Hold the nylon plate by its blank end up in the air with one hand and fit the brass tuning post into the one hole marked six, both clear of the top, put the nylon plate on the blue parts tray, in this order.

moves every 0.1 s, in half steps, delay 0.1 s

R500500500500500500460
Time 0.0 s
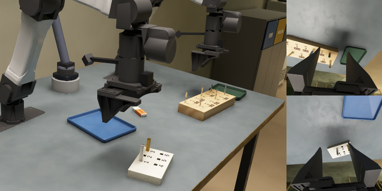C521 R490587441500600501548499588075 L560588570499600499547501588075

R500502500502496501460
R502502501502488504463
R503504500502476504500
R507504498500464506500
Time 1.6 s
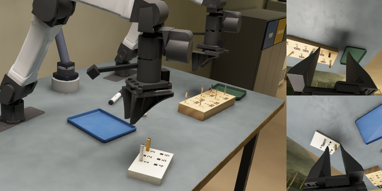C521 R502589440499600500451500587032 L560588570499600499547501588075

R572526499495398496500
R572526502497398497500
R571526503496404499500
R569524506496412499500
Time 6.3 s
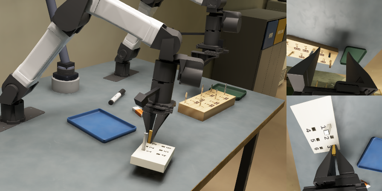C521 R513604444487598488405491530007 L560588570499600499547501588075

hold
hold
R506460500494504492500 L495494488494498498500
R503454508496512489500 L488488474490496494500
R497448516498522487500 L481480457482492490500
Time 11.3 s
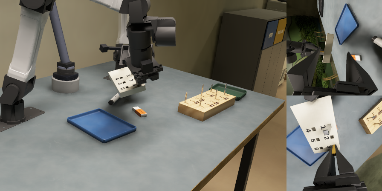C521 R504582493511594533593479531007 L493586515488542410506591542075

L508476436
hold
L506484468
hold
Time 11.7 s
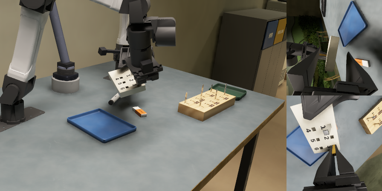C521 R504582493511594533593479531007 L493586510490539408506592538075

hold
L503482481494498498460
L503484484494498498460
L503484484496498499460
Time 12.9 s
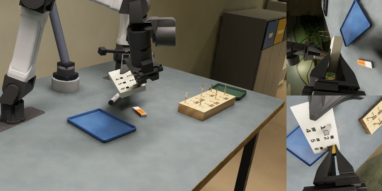C521 R505582493511594533593478531007 L494585509490537408507593536020

R498490499493502489500 L503464481
R497484497 L503466481489500498500
R497476497494500492500 L502468483491500498500
R498474499 L502470483
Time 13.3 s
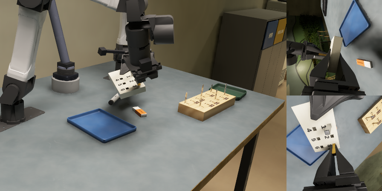C521 R504581492514594531592477531007 L494585509490538408506593537020

R498476499 L502472483493500499500
L502470483
hold
hold
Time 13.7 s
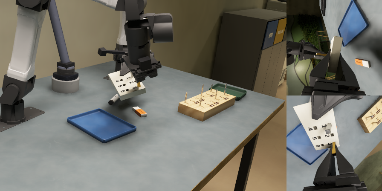C521 R504581492514594530592477531007 L493586509490540409506592540020

hold
R500486500501498498500
R500492497504498501500
R498490496507498501500
R498486496510498501500
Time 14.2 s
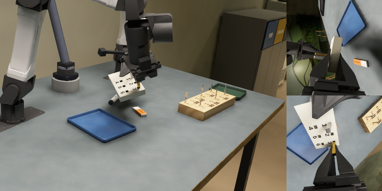C521 R504581492513594530592477531007 L493587510490541409505591540020

R497472497508496497500
R498460496508498491500
R498458499
hold
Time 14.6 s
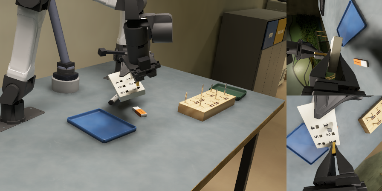C521 R503580491513594532592477531007 L493587510490541409505591540020

hold
hold
R492480501507498492500
R485490503509498492500
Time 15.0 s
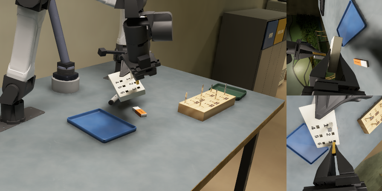C521 R503579491513593533592476531007 L493587510490541409505591540020

R472494502515498492500
R459502505519498493500
R461508503519498493500
R472508499
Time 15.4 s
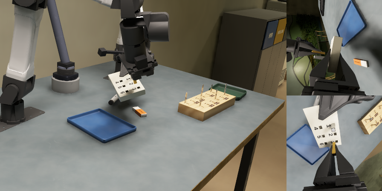C521 R499580491513592537592475530007 L493587510490541409505591540020

R484506497
R495502496
hold
R503496497
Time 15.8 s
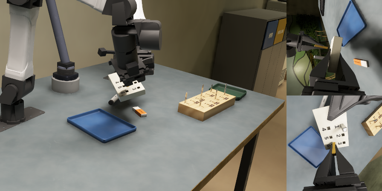C521 R496582491513590541592473529007 L493587510490541409505591540020

hold
hold
R500494500504500493500
R500496500
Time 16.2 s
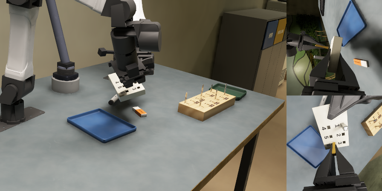C521 R496582491514590541591472530007 L493587510490541409505591540020

R501498498502502494500
R503502497504504495500
R504504498
R504508495502504494500
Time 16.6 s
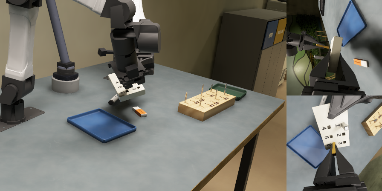C521 R496583490514590541592472529007 L493587510490541409505591540020

R502508494
R501510493504502493500
R499508492
R499508492502500491500
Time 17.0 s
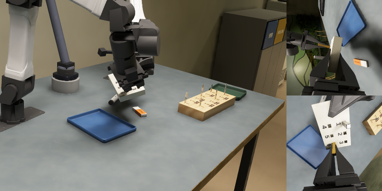C521 R496585490515590542592472528007 L493587510490541409505591541020

R499506492
R501504493
hold
hold
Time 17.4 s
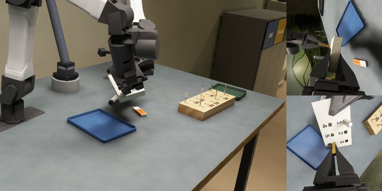C521 R496586490515589543591471528007 L493587510490542410505591541020

hold
R501502493498502496500
R502506494498506499500
R509514492494504500500
R515524492488504505500
R512526495484502513500
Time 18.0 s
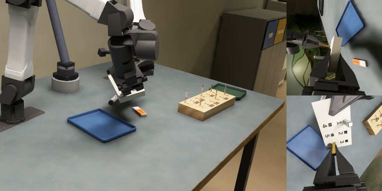C521 R496586490516589543592470527007 L493588510490542410505591542020

R506532500482498518500
R503544500483498520500
R500552500
R500550500488500514500
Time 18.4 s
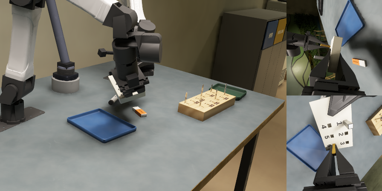C521 R496590491510591540593477530007 L493588510490543410505590542020

R500544497 L502450476480502496500
R500540497 L504448474
hold
hold
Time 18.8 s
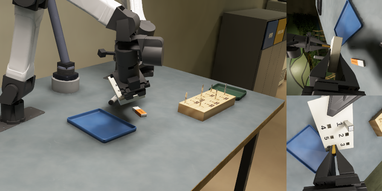C521 R496592492508592539593479530007 L493589510490544411504590544020

hold
R500530494492502506519
hold
hold
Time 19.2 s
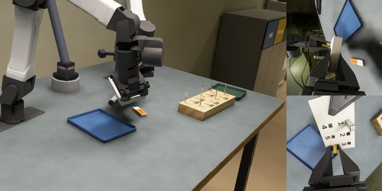C521 R496592491507592538593480530026 L494590510491545411504589545020

hold
R503518497496500502500
R502492494498498496500
R501462490501498490500
R499438486505498488500
R498418477
R498410456499496486500
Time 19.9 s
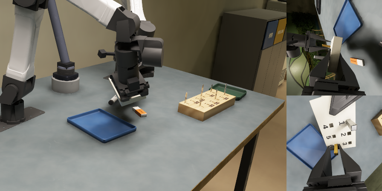C521 R496590490508592538593479530026 L494590510491545411504589545020

R500416432489496488500 L498440472475504495500
R503438408479496490500 L497448466482500500500
R507462385470494492500 L495458454489494507500
R515482360458494490500 L489454430491484513500
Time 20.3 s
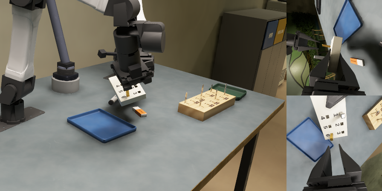C521 R499580481515593534591474531026 L493590510491545411504589545020

R523498341449494488500 L483448403495472522500
R522512329445494490500 L475440379492460530500
R515518323443496493500 L468432359490448536500
R510520322444496494500 L463424350482442543500
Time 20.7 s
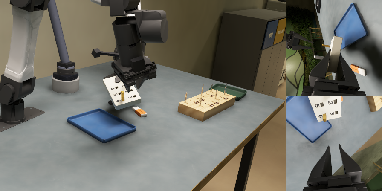C521 R501579462520597516590475535026 L488589500494548413491587549020

R506520324444496494500 L463420350474440543500
R503522339449496498500 L469432368471442541500
R501522361456496499500 L479448392470448535500
R502520393465496501500 L493472428474458528500
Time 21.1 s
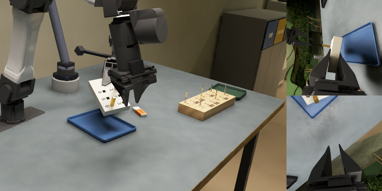C521 R500582442521598496590482539026 L480588486505549413469584545020

R503516423 L505490457479468519500
L512498476485478511500
L513498485489484507500
L509492489
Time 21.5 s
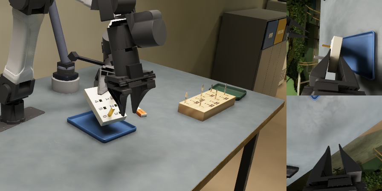C521 R499583435520597488590487542026 L480594484511551415460581543020

L506486490489492504500
hold
R507504482
R507504482496500499500 L502468483
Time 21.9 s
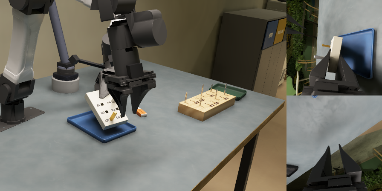C521 R500583435520597487590487542026 L481596484512553416458580544020

L501472480480496502500
L501476477476496500500
L500488479
L500498482473496501500
L499504483476496500500
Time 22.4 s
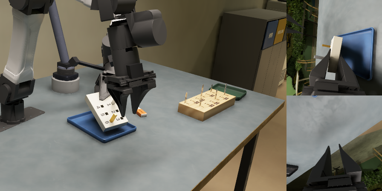C521 R500583435520597487590487543026 L481599484513552416458580543020

L500502484479496500500
L499500486
L501502490487496500500
L500502494
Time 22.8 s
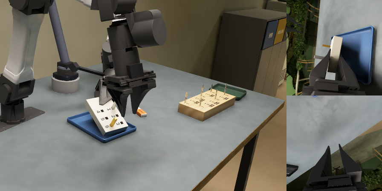C521 R500583435520597487590487543026 L481602483513548413458582539020

hold
hold
L498500496493498502526
hold
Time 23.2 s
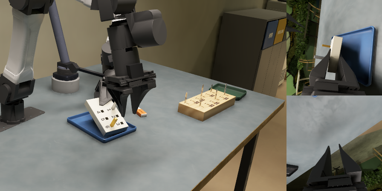C521 R500583435520597487590487543026 L481602483514547413458582538035

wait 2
L498484493494498500500
L496464489493500496500
L493458486495502490500
L488462490500504487500
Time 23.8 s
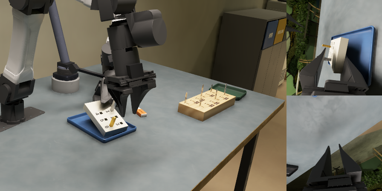C521 R500583435520597487590487543026 L481602483514547413458582538046

L482470493506506484500
L478474495510508482500
L477482499513508482500
L476492503516508485500
